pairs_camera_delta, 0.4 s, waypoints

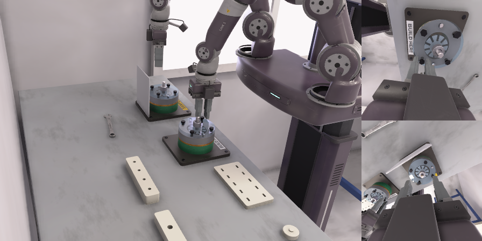R -83 -224 1407, -6 88 47, -8 -48 87, 56. L 73 -20 1258, -5 88 48, -96 9 -27, 20. Base. Camera 1527, 6 -88 -47

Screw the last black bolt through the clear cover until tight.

R: position x=+0 y=+0 z=+0 | L: position x=+0 y=+0 z=+0 rotation rx=+0.0 ry=+1.0 rz=+0.9 grip=-20 | base forward=+0 left=+0 turn_left=+0.0
